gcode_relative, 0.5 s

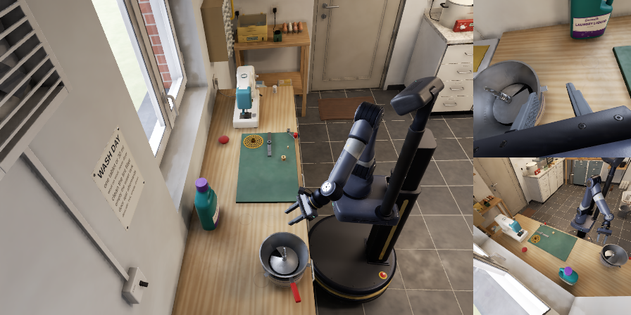R 394 347 203, 73 19 -65, 31 -95 7, 48. Base. Camera 374 1144 1371, 19 -69 -70, -98 -16 -10

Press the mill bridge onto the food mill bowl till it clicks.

G91 G1 X18.3 Y-112.7 Z-6.0 A-0.5 B-1.0 C1.1 S48.3
